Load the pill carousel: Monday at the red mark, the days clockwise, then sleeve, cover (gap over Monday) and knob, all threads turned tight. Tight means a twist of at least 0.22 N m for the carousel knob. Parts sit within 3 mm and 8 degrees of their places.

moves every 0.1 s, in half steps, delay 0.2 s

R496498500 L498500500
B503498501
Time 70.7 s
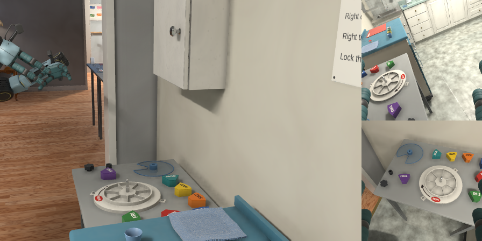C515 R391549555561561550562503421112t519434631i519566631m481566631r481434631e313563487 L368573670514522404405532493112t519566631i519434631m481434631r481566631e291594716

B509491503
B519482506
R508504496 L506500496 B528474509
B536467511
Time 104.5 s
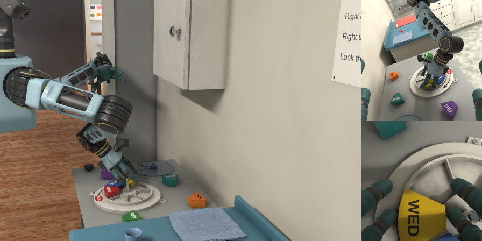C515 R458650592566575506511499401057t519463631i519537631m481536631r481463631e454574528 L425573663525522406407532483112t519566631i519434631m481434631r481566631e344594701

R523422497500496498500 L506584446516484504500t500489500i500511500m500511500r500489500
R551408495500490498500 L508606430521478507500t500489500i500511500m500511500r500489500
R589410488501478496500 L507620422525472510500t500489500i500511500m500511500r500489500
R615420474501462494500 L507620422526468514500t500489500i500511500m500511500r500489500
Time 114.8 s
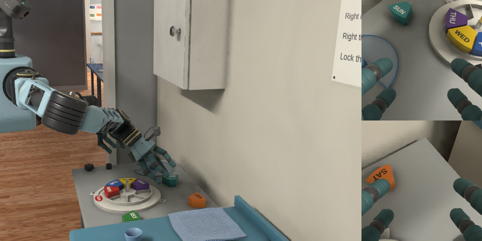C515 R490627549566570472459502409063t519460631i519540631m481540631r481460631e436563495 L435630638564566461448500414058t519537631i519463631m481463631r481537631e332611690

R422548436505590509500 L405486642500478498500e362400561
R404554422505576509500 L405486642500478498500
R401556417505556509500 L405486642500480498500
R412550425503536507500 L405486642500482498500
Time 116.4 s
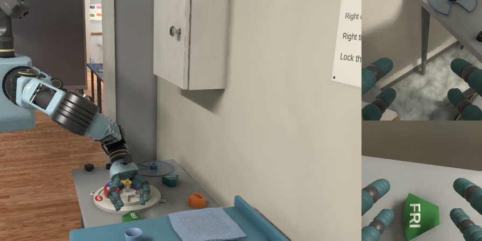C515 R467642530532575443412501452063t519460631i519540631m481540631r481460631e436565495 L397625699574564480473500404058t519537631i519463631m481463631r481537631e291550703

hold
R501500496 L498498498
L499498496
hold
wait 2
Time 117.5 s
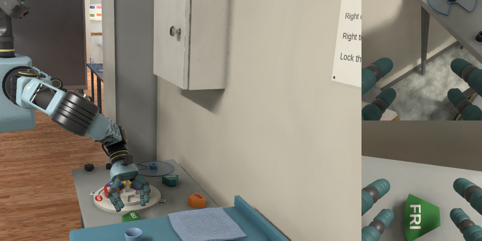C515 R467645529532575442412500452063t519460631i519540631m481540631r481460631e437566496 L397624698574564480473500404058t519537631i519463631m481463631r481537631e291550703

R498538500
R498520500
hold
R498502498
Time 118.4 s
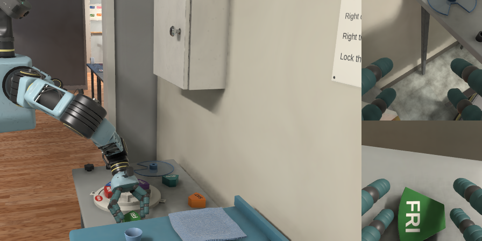C515 R467652529531575442412499452059t519463631i519538631m481538631r481462631e439568499 L397624698574564480473500404058t519537631i519463631m481463631r481537631e291550703

Rt500504500i500495500m500495500r500505500
Rt500506500i500491499m500491499r500509499
R498494500t500502500i500497500m500498500r500502500
R498472500t500505500i500491499m500491499r500509499
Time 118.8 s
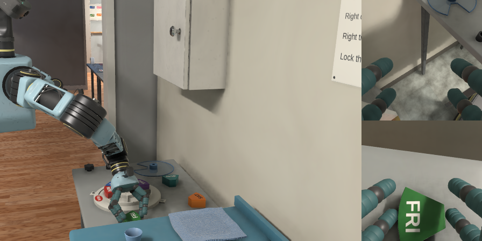C515 R467652529531575442412499452048t519468631i519532631m481533631r481467631e439568499 L397624698574564480473500404058t519537631i519463631m481463631r481537631e291550703

R499442506502502500500t500499500i500502500m500499500r500501500
R502412531500514500500
R505400565500530500500
R511414609500548500500r500501500
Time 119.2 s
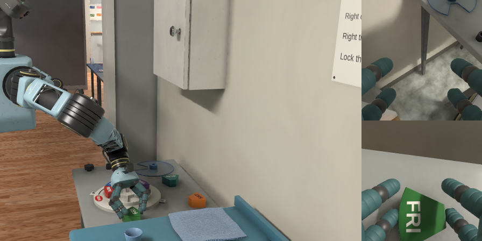C515 R467644531529576441411500455045t519469631i519531631m481533631r481467631e438566497 L397624698574564480473500404058t519537631i519463631m481463631r481537631e291550703

R514438643500560500500e591498640
R515466668500568500500r500502500e594488677
R514484674500568502500e578476691
R511500661500560500500e553478681
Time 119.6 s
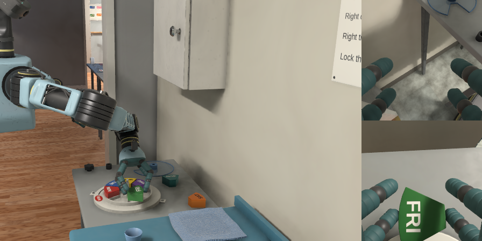C515 R469635549513576436402500480047t519468631i519532631m481533631r481467631e450565514 L397624698574564480473500404058t519537631i519463631m481463631r481537631e291550703

R509514637500546500500m500498499e530486660
R505528592502530498500e514498615
R501536549e504502569
R501530518502506498500m500497500r500503500
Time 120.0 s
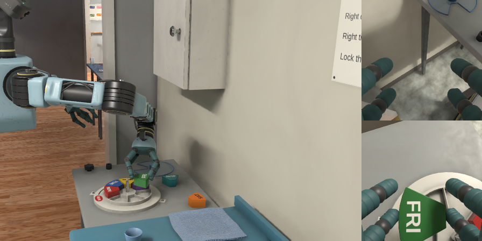C515 R470637573493575434400499509047t519468631i519532631m481533631r481467631e457563540 L397625699574564480473500404058t519537631i519463631m481463631r481537631e291550703

hold
hold
hold
R498502498m500497500r500503500
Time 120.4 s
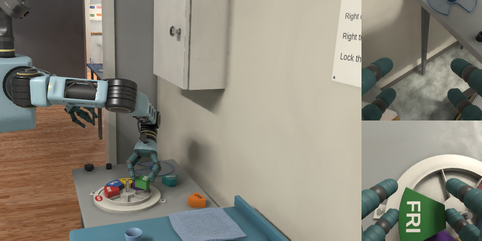C515 R470640574493575434401499511047t519468631i519532631m481533631r481467631e457563544 L397624698574564480473500404058t519537631i519463631m481463631r481537631e291550703

hold
R498500498
Rm500496500
Rr500504500
R498512498
R500528498
R500538498r500504499
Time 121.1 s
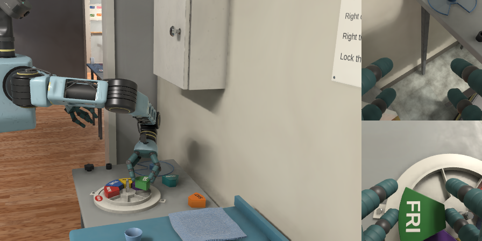C515 R470640574493575435401500511047t519468631i519532631m481532631r481468632e457563544 L397624698574564480473500404058t519537631i519463631m481463631r481537631e291550703

R500538498
R498534498
R498530498
R498522498
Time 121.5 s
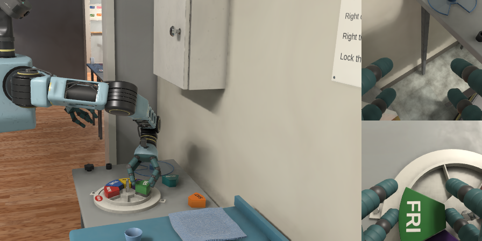C515 R471646574492575434401499511047t519468631i519532631m481532631r481468631e457567546 L397624698574564480473500404058t519537631i519463631m481463631r481537631e291550703

hold
Rr500504499
Rm500495499
hold
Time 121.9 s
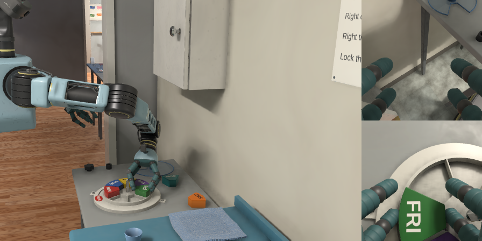C515 R470649574493575435401500511047t519468631i519532631m481532631r481468631e456568547 L397624698574564480473500404058t519537631i519463631m481463631r481537631e291550703

hold
Rt500494500i500505500m500501499r500499499
Rm500503500r500498500
Rm500503500r500497500
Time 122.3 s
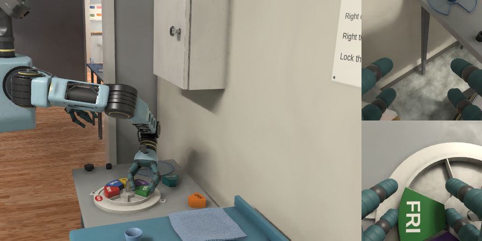C515 R470649574493575435401500510050t519467631i519533631m481532631r481467631e456568547 L397624698574564480473500404058t519537631i519463631m481463631r481537631e291550703

Rm500503500r500497500
Rm500503500r500497500
hold
hold
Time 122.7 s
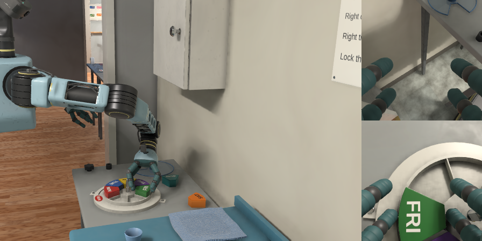C515 R471649574493575435401500510058t519463631i519536631m481536631r481463631e456568547 L397624698574564480473500404058t519537631i519463631m481463631r481537631e291550703

R500476498
R505452497
R527426494500494500500
R556418488500486502500
R596434481500472500500
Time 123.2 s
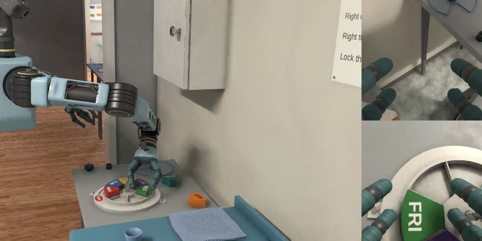C515 R473642574494576435400500509058t519463631i519536631m481537631r481463631e457565545 L397624698574564480473500404058t519537631i519463631m481463631r481537631e291550703

R627460476500456500500
R646482470500442500500
R656496470500434498500
R654510469500434498500
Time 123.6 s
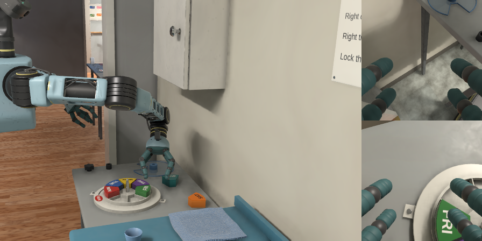C515 R489636571505576435400499491058t519462631i519537631m481537631r481463631e457561544 L397624698574564480473500404058t519537631i519463631m481463631r481537631e291550703

R648522470501438496500
R619534474500450498500
R588540480498464498500
R552534487
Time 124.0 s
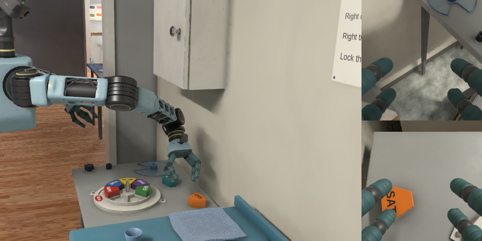C515 R512638567525576440408499460058t519462631i519537631m481537631r481463631e457562545 L397624698574564480473500404058t519537631i519463631m481463631r481537631e291550703

hold
hold
hold
R500500498502498498500
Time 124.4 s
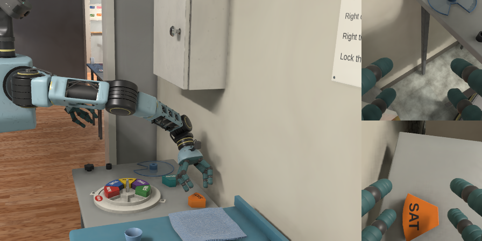C515 R519642566530575442412499453058t519462631i519537631m481537631r481463631e457565547 L397624698574564480473500404058t519537631i519463631m481463631r481537631e291550703

hold
hold
hold
R498522500t500497500i500503500m500503500r500497500
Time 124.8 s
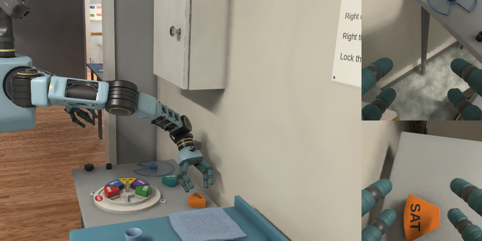C515 R519642566531576443412500452058t519462631i519537631m481537631r481463631e457565546 L397624698574564480473500404058t519537631i519463631m481463631r481537631e291550703

R496544499500502498500
R496558499t500498500
R498554500
R498538500
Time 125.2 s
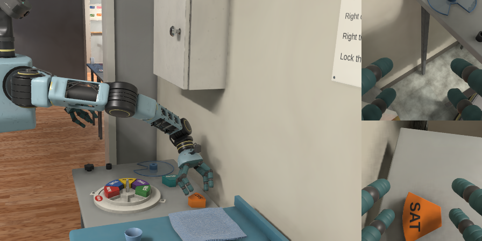C515 R519649566531576442412500453063t519460631i519539631m481539631r481461631e456568548 L397624698574564480473500404058t519537631i519463631m481463631r481537631e291550703

hold
hold
hold
hold
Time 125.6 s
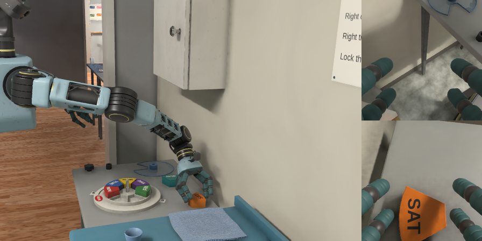C515 R519652566531576442412500453063t519460631i519539631m481539631r481460631e456571550 L397624698574564480473500404058t519537631i519463631m481463631r481537631e291550703

Rt500505500i500495500m500495500r500505500
hold
Rt500505500i500495500m500495500r500505500
Rt500501500i500499500m500499500r500501500
Rt500507499i500490499m500490499r500510499
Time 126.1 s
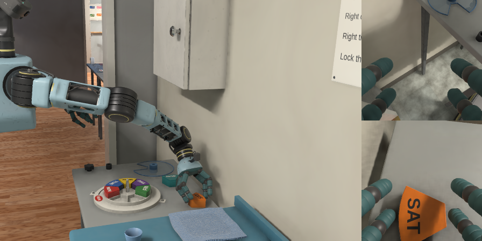C515 R519652566531576442412500453053t519465631i519535631m481535631r481465631e456571550 L397624698574564480473500404058t519537631i519463631m481463631r481537631e291550703

R498494498t500503500i500497500m500497500r500503500
R498470498t500507500i500490499m500489499r500510499
R494442499500504500500t500499501i500502501m500499501r500501501
R470414500500526500500
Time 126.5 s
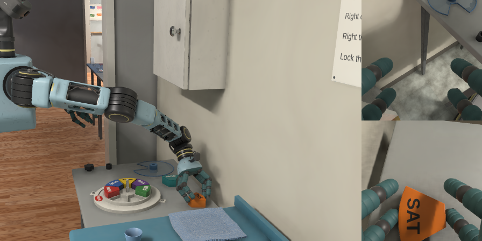C515 R519650566531576442412500453041t519471631i519528630m481532631r481468631e456571550 L397624698574564480473500404058t519537631i519463631m481463631r481537631e291550703

R440400497500552500500
R409414499500576500500i500502500m500499499e502460498
R391438499498590500500
R383464498498600502500
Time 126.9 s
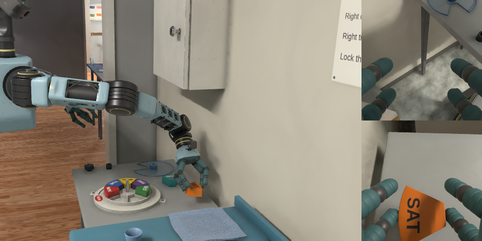C515 R510637566516576437403501477047t519468631i519532631m481533631r481467632e457564546 L397624698574564480473500404058t519537631i519463631m481463631r481537631e291550703

R381480497498604502500
R381490495498606502500m500498500r500502499
R380496495500604502500r500503499
R374498492499604504500
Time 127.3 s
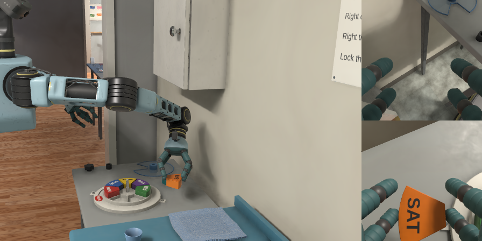C515 R491634566482576438405502530047t519468631i519532631m481533631r481467631e457563545 L397624698574564480473500404058t519537631i519463631m481463631r481537631e291550703

R370500492499602504500m500497500
R372508492499594504500
R382520493500578502500
R412532494500554502500
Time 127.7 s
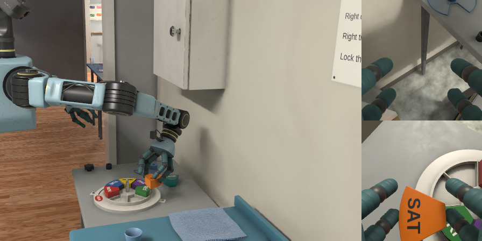C515 R471635565453576455432501573047t519468631i519532631m481533631r481468631e456564533 L397624698574564480473500404058t519537631i519463631m481463631r481537631e291550703

R448538497
R476530499m500496500
hold
R496508499m500496499
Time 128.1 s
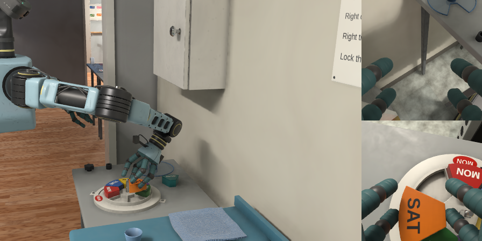C515 R463639565446576464446501584047t519468631i519532631m481533631r481468631e454567526 L397624698574564480473500404058t519537631i519463631m481463631r481537631e291550703

Rr500503500
hold
hold
Rr500504500
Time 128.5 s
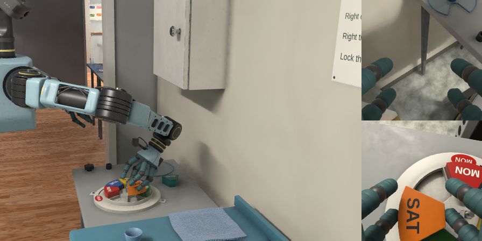C515 R462641565445576464446501584047t519468631i519532631m481532631r481467631e454567526 L397624698574564480473500404058t519537631i519463631m481463631r481537631e291550703

R498504498
R498520500500498500500r500505499
R498534500500496500500
R498538500
R498536500m500496500
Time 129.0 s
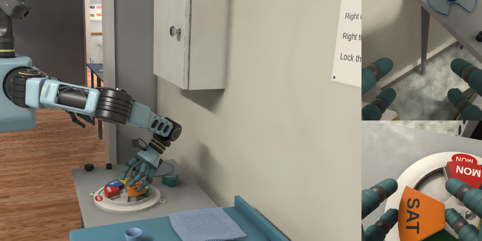C515 R462644565445576464445501584047t519468631i519532631m481532631r481468631e454568527 L397624698574564480473500404058t519537631i519463631m481463631r481537631e291550703

R498532498
R498528498
hold
hold
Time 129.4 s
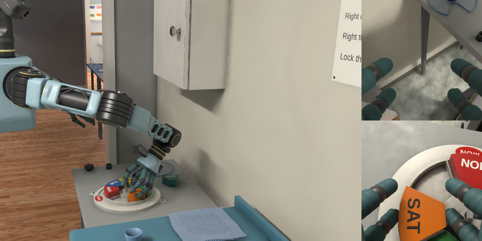C515 R462648565445575463445501583047t519468631i519532631m481533631r481468631e454571529 L397624698574564480473500404058t519537631i519463631m481463631r481537631e291550703

hold
Rm500495500
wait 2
Rt500495500i500506500m500501500r500499500
Rm500502500r500498500
Rm500503500r500497500
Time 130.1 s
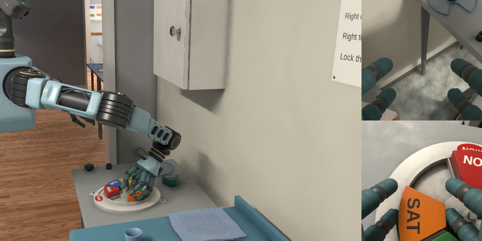C515 R462649565446576463445501583050t519467631i519533631m481533631r481467631e454571529 L397624698574564480473500404058t519537631i519463631m481463631r481537631e291550703

Ri500502500m500503500r500497500
Rm500503500r500497500
R498500500502498500500
hold
Rr500499500
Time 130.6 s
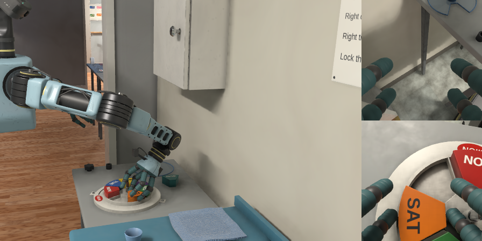C515 R462650565446576463445501583057t519463631i519537631m481536631r481464631e454571529 L397624698574564480473500404058t519537631i519463631m481463631r481537631e291550703

R498500498500500500500
R498494498
R500472498
R502446502500498500500e503472494
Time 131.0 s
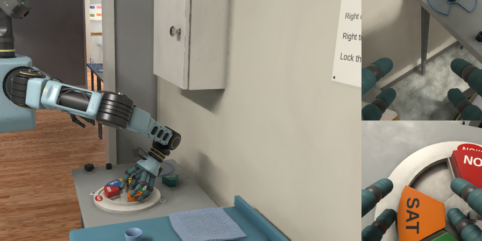C515 R462650565446576463444500583057t519463631i519537631m481537631r481463631e454571529 L397624698574564480473500404058t519537631i519463631m481463631r481537631e291550703

R514424518500484500500
R525418536500464502500
R537436554500438502500
R542458562500418500500
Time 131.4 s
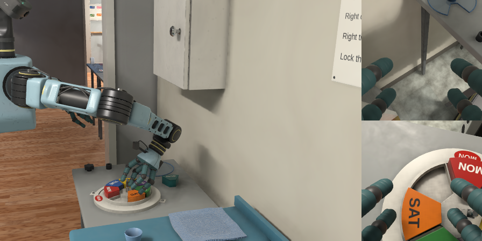C515 R464640567448576460439500579057t519463631i519537631m481537631r481463631e455567530 L397624698574564480473500404058t519537631i519463631m481463631r481537631e291550703

R541480564500406500500
R538490562500400500500
R536496558500396500500
R533498553500394498500
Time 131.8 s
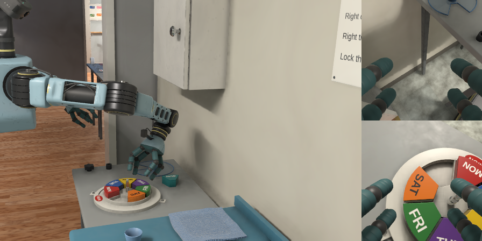C515 R472635578475576440407499538058t519463631i519537631m481537631r481463631e457564544 L397625699574564480473500404058t519537631i519463631m481463631r481537631e291550703

R533500551500394498500
R531500549500394498500
R532500547500394500500
R532500547500394500500e498470512
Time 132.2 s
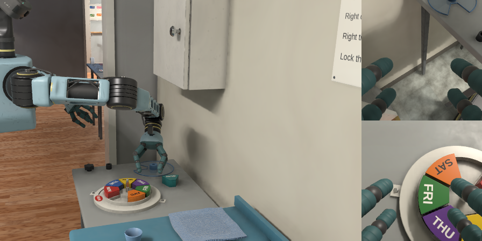C515 R478635585507576435401500489058t519463631i519537631m481537631r481463631e456562552 L397624698574564480473500404058t519537631i519463631m481463631r481537631e291550703

R532498545500396500500
R532498543500396498500
R532500543500396500500
R534500543502396500500
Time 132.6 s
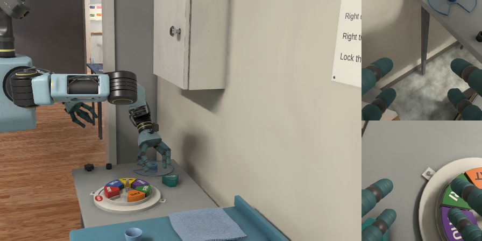C515 R484635594544575451426499432058t519463631i519537631m481537631r481463631e456558553 L397625699574564480473500404058t519537631i519463631m481463631r481537631e291550703

R536504546502396500500
R538508548502396500500
R542516548502396498500e501504437
R542524548502400498500
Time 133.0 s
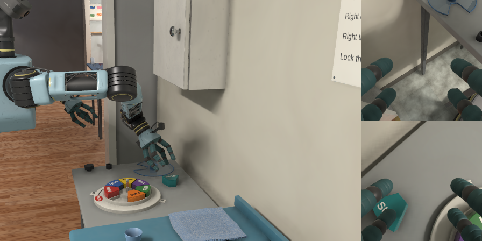C515 R491636602563576482474499404058t519463631i519537631m481537631r481463631e457554547 L397624698574564480473500404058t519537631i519463631m481463631r481537631e291550703

R538532544502416498500
R531534535502436500500e500526470
R521528521502460500500
hold
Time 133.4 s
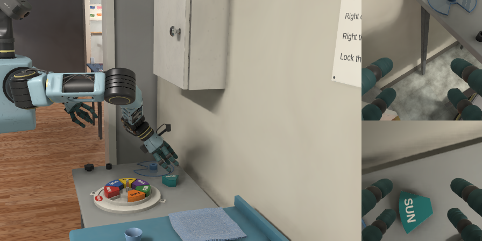C515 R496640609565576509514499401058t519463631i519537631m481537631r481463631e457556540 L397624698574564480473500404058t519537631i519463631m481463631r481537631e291550702

hold
hold
hold
hold
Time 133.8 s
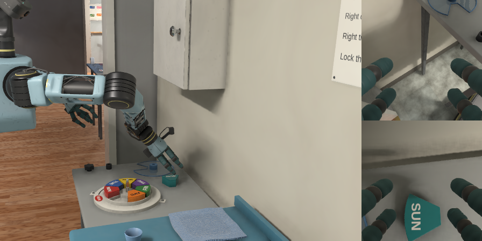C515 R498642610564576515523500403058t519463631i519537631m481537631r481463631e457558538 L397624698574564480473500404058t519537631i519463631m481463631r481537631e291550703

hold
hold
R500498498
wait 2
R500522498500498500500t500497500i500503500m500503500r500497500
R499544496
R499558496
R499556496500498498500
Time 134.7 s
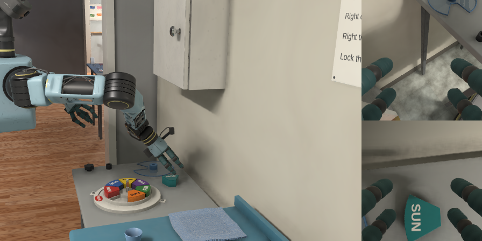C515 R498644610564576515523500403060t519462631i519538631m481538631r481462631e457560539 L397624698574564480473500404058t519537631i519463631m481463631r481537631e291550703

R498540498
hold
R498508498500500500500
hold
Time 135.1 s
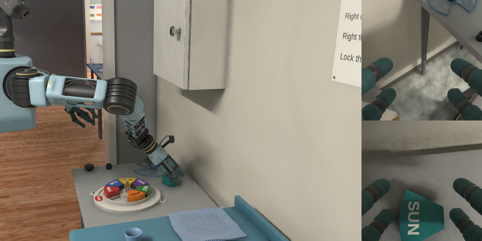C515 R498652610564575516524500403063t519460631i519540631m481539631r481461631e457564541 L397624698574564480473500404058t519537631i519463631m481463631r481537631e291550703

R498500498
hold
Rt500505500i500495500m500495500r500505500
hold
Rt500505500i500495500r500505500
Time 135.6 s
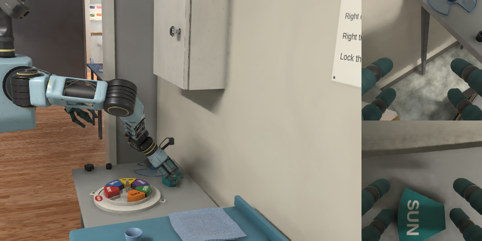C515 R498652610564575516524500403063t519461631i519540631m481539631r481461631e457564541 L397624698574564480473500404058t519537631i519463631m481463631r481537631e291550703

Rt500504500i500495500m500495500r500505500
Rt500506499i500491499m500491499r500509499
Rt500502500i500497500m500498500r500502500
R498494498m500499500
